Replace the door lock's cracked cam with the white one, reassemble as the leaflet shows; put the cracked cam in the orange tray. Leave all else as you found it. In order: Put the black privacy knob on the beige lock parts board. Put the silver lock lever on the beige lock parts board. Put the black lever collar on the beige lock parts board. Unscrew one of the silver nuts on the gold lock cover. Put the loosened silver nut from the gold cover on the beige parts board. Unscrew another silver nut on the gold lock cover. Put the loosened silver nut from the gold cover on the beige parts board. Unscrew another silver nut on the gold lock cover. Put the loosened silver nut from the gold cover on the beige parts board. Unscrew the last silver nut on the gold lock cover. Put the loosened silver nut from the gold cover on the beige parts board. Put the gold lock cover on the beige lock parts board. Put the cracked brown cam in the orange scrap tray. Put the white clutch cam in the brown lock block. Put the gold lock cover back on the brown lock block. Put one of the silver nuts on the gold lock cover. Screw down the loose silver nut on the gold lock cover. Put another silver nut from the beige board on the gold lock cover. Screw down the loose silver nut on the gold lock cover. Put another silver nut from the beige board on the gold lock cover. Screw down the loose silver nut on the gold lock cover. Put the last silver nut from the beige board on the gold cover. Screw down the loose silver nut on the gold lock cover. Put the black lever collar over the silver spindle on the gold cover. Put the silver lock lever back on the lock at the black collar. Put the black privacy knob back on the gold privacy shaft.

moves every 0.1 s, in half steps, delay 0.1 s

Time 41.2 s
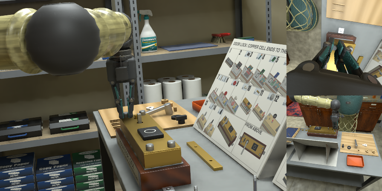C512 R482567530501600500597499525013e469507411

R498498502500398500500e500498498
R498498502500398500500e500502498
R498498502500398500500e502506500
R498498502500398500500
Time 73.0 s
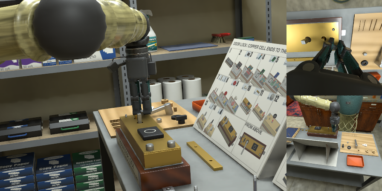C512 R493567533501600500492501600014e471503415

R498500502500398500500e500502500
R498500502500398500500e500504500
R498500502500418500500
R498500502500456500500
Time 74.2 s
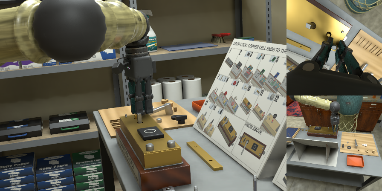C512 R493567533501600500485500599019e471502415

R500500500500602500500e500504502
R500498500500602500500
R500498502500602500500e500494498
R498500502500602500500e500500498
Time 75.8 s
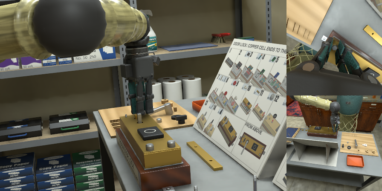C512 R493567533501600500524499403019e471501415

R500500500500602500500e500500502
R500498502500602500500
R500500502500600500500e500498498
R500500500500600498500e500504500
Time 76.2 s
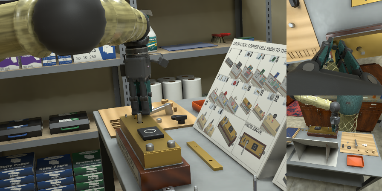C512 R493567533501600500458500409019e471500416

R498500500500602500500
R498500500502598500500e497496496
R500498500500566500500
R500498500500528500481
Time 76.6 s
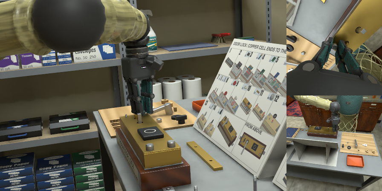C512 R493567533501600500409501459019e471500415

hold
hold
hold
R498502502500496500500
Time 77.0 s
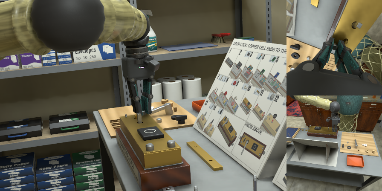C512 R493567533501600500407501465014e471499415

R498500502500466500500e502508500
R498500502500426500500
R498500502500402500500e500504500
R498500502500396500500
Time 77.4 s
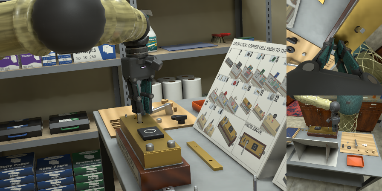C512 R493567533501600500425501434014e471500415

R498500502500398500500e500506500
R498500502498398500500e503508504
R498500502498396500500
R498500502500396500500e500504500
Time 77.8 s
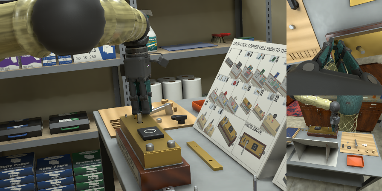C512 R493567533502600500502500400014e471500415

R498502502500396502500e500506498
R500502502500398500500e500504500
R498502502500398500500e500506500
R498502502498398500500e503508504
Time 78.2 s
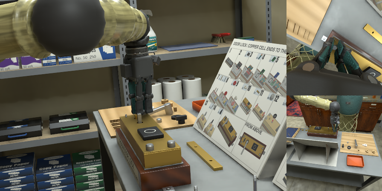C512 R493567533501600500571499429014e471501415

R498502502498398500500
R498502502500398500500e500500500
R498502502500396500500e500506498
R498502502500396500500e500506498
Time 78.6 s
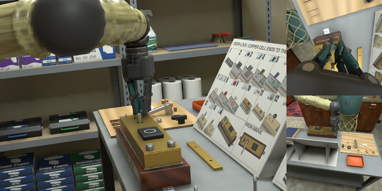C512 R493567533501600500600499498014e471501415

R498502502500398500500e500504498
R498502502500398500500e500504498
R498502502500398500500e500506500
R498502502500398500500e500506500
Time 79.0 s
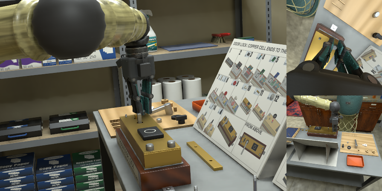C512 R493566533501600500574499567014e471502415

R498502502500396500500e500506500
R498502502500398500500e500504500
R498502502500398500500e500504500
R498502502500398500500e500504500
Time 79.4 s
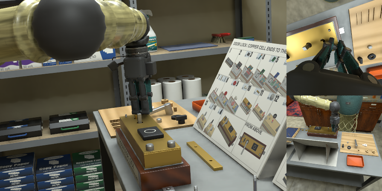C512 R493566533501600500516500599014e471503415

R498502502498398500500e503506504
R498502502498396500500
R498502502500396502500e500500500
R498502502500410502500
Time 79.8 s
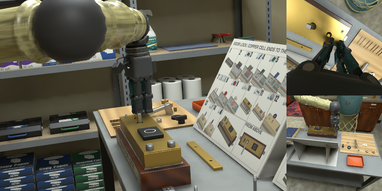C512 R493566533502600500435501576014e471503415

R498502502500448502500e500504500
hold
R498502502500498500500
hold
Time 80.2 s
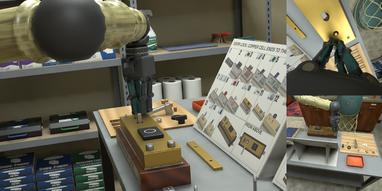C512 R493566533501600500420501559014e471503415

hold
R500500502
hold
hold
hold
R500500500500500500500
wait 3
R498500502500502500514
R498502502500512500505
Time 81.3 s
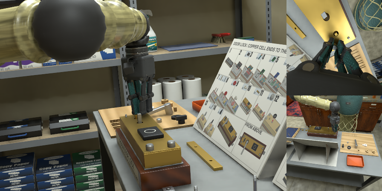C512 R493566533501600500420501560018e471503415

R498502502500546500500e500498500
R500500502500582500500e500498500
R500500500500598500500e500498498
R500500500500602500500e500496498
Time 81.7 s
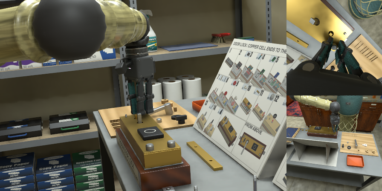C512 R493567533501600500459501591019e471502415

R498500500500602500500e500498498
R498500502500602500500e500498498
R500500502500602500500e500496498
R500500500500602500500e500498500
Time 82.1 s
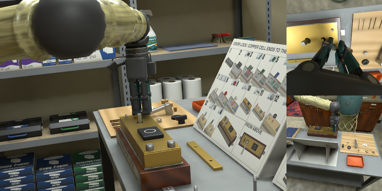C512 R493567533501600500534500594019e471502415

R500498500500602500500e500498500
R500500500500602500500e500498500
R500500502500602500500e500496498
R500500502500602500500e500496500
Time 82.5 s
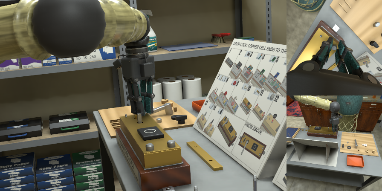C512 R493567533501600500590499544019e471501415

R498498500500600500500e500500502
R498498500500600500500
R500500500500602500500e500498502
R500500502500602500500
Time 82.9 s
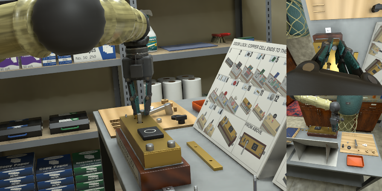C512 R493567533501600500595499470019e471500415

R500500500500600500500e500498502
R500498500500600500500e500500502
R498500500500602500500
R500500502500602500500e500494502
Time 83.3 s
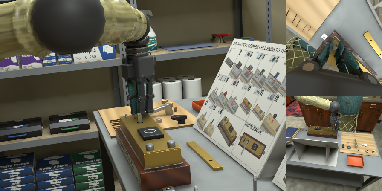C512 R493567533501600500549499413019e471499415

R500498502500602500500e500500500
R498500500500602500500e500500502
R500500500500602500500e500498500
R500500500500602500500
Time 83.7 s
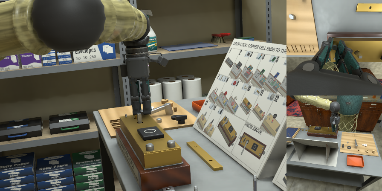C512 R493567533501600500465500406019e471499416

R500500500500602500500e500496502
R498498500500600500500
R498500500500602500500e500500502
R500500500500582498500
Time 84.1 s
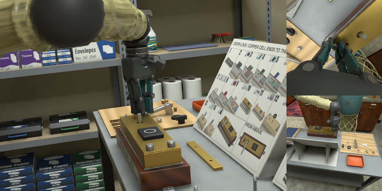C512 R493567533501600500415500448019e471498416

R500500500500542500500
R500498500500512500481
hold
hold
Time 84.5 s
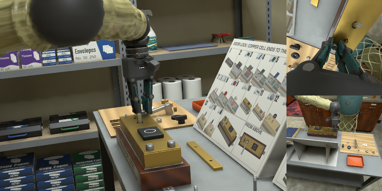C512 R493567533501600499407501465014e471497416

hold
R498500502500480500500
R498500502500440500500e499504496
R498500502500410500500e499508496
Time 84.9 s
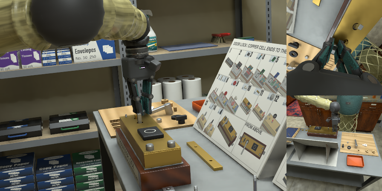C512 R493567533501600499420501439013e471497416

R498500502500398500500e499508496
R498500502500396500500e500506498
R498500502500398500500e500504498
R498500502500398500500e500506498
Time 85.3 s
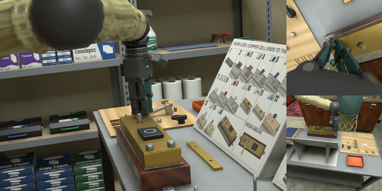C512 R493567533501600500476500403013e471498415

R498500502500398500500e500506498
R498500502500398500500e503508504
R498500502498398500500e502506500
R498500502498398500500
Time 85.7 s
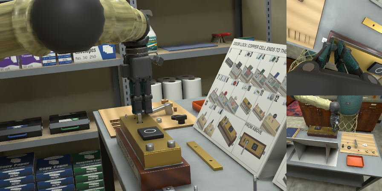C512 R493567533501600500550499413013e471500415

R498500502500398500500e500504502
R498500502500398500500e500506498
R498500502500398500500e500506498
R498500502500398500500e500504498
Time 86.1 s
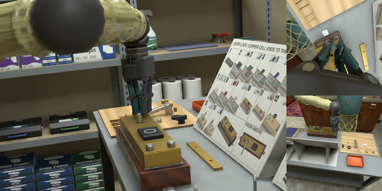C512 R493567533501600500596499471013e471500415

R498500502500398500500e500506500
R498500502498398500500e503508504
R498500502498396500500
R498500502500398500500e500500500
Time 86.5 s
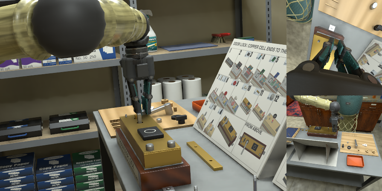C512 R493567533501600499589499546013e471501415

R498500502500398502500e500506498
R498500502500398502500e500506498
R498500502500398500500e500504498
R498500502500398500500e500504498
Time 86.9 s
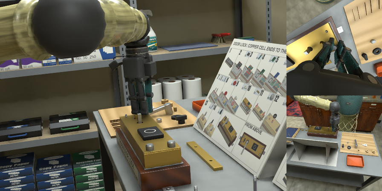C512 R493567533501600500532500595013e471502415

R498500502500398500500e500504498
R498500502500398500500e500504500
R498500502500398500500e500506500
R498500502500398500500
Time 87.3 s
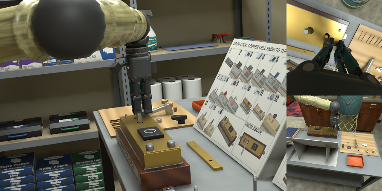C512 R493567533501600500449501586013e471502415

R498500502500402500500e502504502
R498500502500432500500
R498500502500472500500
hold
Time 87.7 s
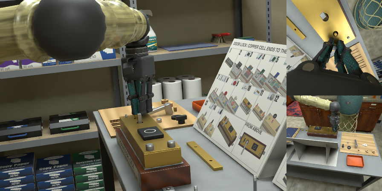C512 R493567533501600500420501559013e471502415

hold
R498500502500502500514
R498500502500512500506
R500500502500546500500e500498500
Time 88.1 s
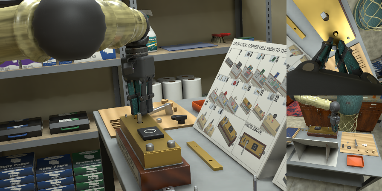C512 R493567533501600500422501562022e471502415

R500500502500582500500e500498500
R500500500500600500500e500498498
R500498500500602500500e500496498
R500498500500600500500e500498498
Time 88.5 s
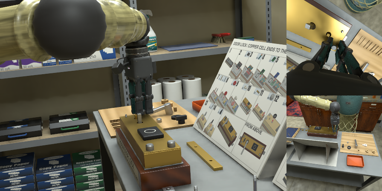C512 R493567533501600500478500598020e471502415

R500500500500602500500e500500500
R500500502500602500500e500496498
R498500502500600500500e500496500
R498500500500600500500e500500500
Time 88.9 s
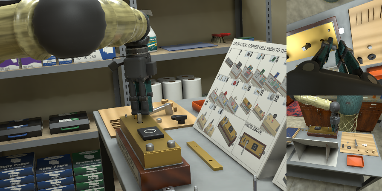C512 R493567533501600500559500581020e471501415

R500500500500602500500e500500500
R500500500500602500500e500498500
R500500500500602500500e500498500
R500498502500600500500e500496498
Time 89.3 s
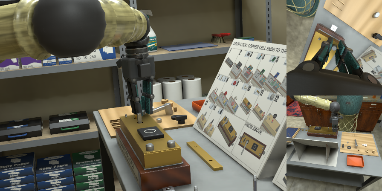C512 R493567533501600500598499517020e471501415

R498500502500600500500e500496500
R498500500500602500500e501498504
R500498500500602500500e500498502
R500498500500602500500e500498500
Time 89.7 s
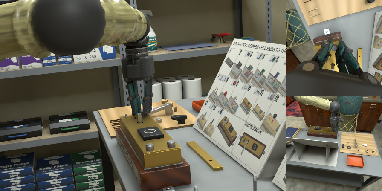C512 R493567533501600500588499453020e471500415

R500500500500600500500
R500500502500600500500e500496500
R500500502500602500500e500500498
R500500500500602500500e500500502
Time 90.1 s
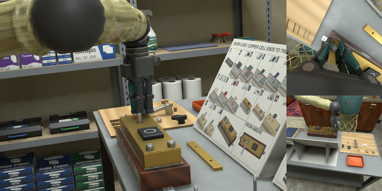C512 R493567533501600500522500402020e471500415

R500498500500602500500e500498502
R498500500500602500500e500500502
R498500500500602500500
R500500500500600500500e500498502
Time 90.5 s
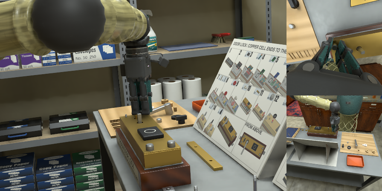C512 R493567533501600500457500410020e471499415

R500498502500600498500
R500500502500602500500e500498500
R500498500500582500500
R498500500500544500500
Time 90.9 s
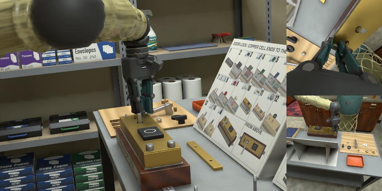C512 R493567533501600499409501459020e471498416

R498498500500512500481
R498500500500500500500
hold
hold
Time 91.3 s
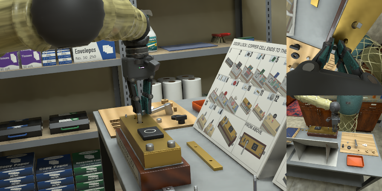C512 R493567533501600500407501464014e471498416

R500500502500480500500e499506496
R500500502500440500500e499508496
R500500502500410500500e500506498
R500500502500400500500e500502498
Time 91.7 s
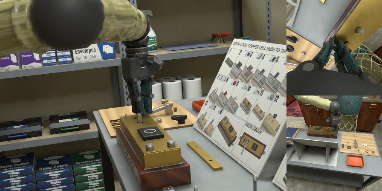C512 R493567533501600500427500432014e471499415

R500500502500398500500e500502498
R500500502500398500500e502508500
R500500502500398500500
R500500502500398500500e500500498
